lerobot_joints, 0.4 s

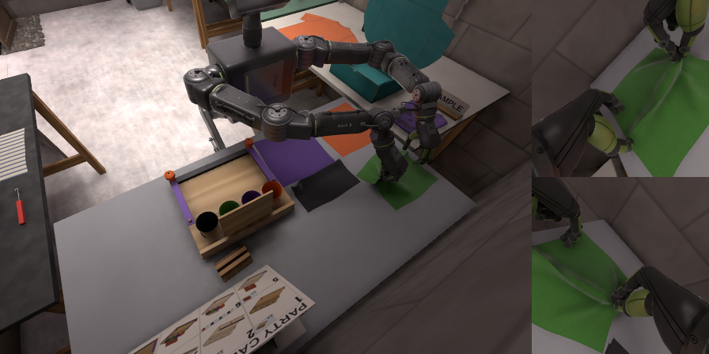R joints 93 -18 -88 44 62 -69 52, 591 189 50, 1 -1 -100, 97 25 0, 0, tips 14 41 125, 24 49 125, 6 52 126, -10 43 56, -22 41 51. L joints 85 63 -79 87 80 -61 13, 572 363 37, -2 0 -100, -98 21 2, 55, tips 15 -12 125, 24 -82 125, 6 -82 125, -10 -40 66, -21 -39 59. Torso joints 239. Base. Camera 758 -413 725, -47 31 -83, 53 85 1
{"right_j1.pos": 92.8, "right_j2.pos": -18.1, "right_j3.pos": -87.8, "right_j4.pos": 43.7, "right_j5.pos": 61.9, "right_j6.pos": -68.6, "right_j7.pos": 52.0, "right_grip.pos": 0, "right_thumb_x.pos": 14.0, "right_thumb_y.pos": 40.8, "right_thumb_z.pos": 125.3, "right_index_x.pos": 24.3, "right_index_y.pos": 49.3, "right_index_z.pos": 125.4, "right_middle_x.pos": 6.5, "right_middle_y.pos": 52.4, "right_middle_z.pos": 126.0, "right_ring_x.pos": -10.4, "right_ring_y.pos": 42.5, "right_ring_z.pos": 55.8, "right_little_x.pos": -22.0, "right_little_y.pos": 41.5, "right_little_z.pos": 50.9, "left_j1.pos": 84.5, "left_j2.pos": 63.4, "left_j3.pos": -78.9, "left_j4.pos": 87.1, "left_j5.pos": 79.8, "left_j6.pos": -60.7, "left_j7.pos": 13.1, "left_grip.pos": 57, "left_thumb_x.pos": 14.8, "left_thumb_y.pos": -11.7, "left_thumb_z.pos": 124.6, "left_index_x.pos": 23.8, "left_index_y.pos": -81.5, "left_index_z.pos": 125.5, "left_middle_x.pos": 6.3, "left_middle_y.pos": -81.7, "left_middle_z.pos": 125.4, "left_ring_x.pos": -9.6, "left_ring_y.pos": -40.1, "left_ring_z.pos": 66.4, "left_little_x.pos": -21.2, "left_little_y.pos": -38.9, "left_little_z.pos": 59.4, "t1.pos": 239.1, "forward.pos": 0.0, "left.pos": 0.0, "turn_left.pos": 0.0}

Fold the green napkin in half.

{"right_j1.pos": 92.8, "right_j2.pos": -18.1, "right_j3.pos": -87.8, "right_j4.pos": 43.7, "right_j5.pos": 61.9, "right_j6.pos": -68.6, "right_j7.pos": 52.0, "right_grip.pos": 0, "right_thumb_x.pos": 16.5, "right_thumb_y.pos": 59.4, "right_thumb_z.pos": 118.5, "right_index_x.pos": 21.5, "right_index_y.pos": 42.4, "right_index_z.pos": 122.5, "right_middle_x.pos": 5.6, "right_middle_y.pos": 43.8, "right_middle_z.pos": 121.3, "right_ring_x.pos": -10.7, "right_ring_y.pos": 42.4, "right_ring_z.pos": 55.8, "right_little_x.pos": -21.5, "right_little_y.pos": 41.5, "right_little_z.pos": 50.8, "left_j1.pos": 83.5, "left_j2.pos": 64.6, "left_j3.pos": -79.5, "left_j4.pos": 90.8, "left_j5.pos": 77.6, "left_j6.pos": -60.8, "left_j7.pos": 17.6, "left_grip.pos": 57, "left_thumb_x.pos": 14.9, "left_thumb_y.pos": -11.6, "left_thumb_z.pos": 124.6, "left_index_x.pos": 23.7, "left_index_y.pos": -81.2, "left_index_z.pos": 125.3, "left_middle_x.pos": 6.3, "left_middle_y.pos": -81.7, "left_middle_z.pos": 125.3, "left_ring_x.pos": -9.6, "left_ring_y.pos": -40.2, "left_ring_z.pos": 66.6, "left_little_x.pos": -21.0, "left_little_y.pos": -39.0, "left_little_z.pos": 59.4, "t1.pos": 239.1, "forward.pos": 0.1, "left.pos": 0.2, "turn_left.pos": 0.0}
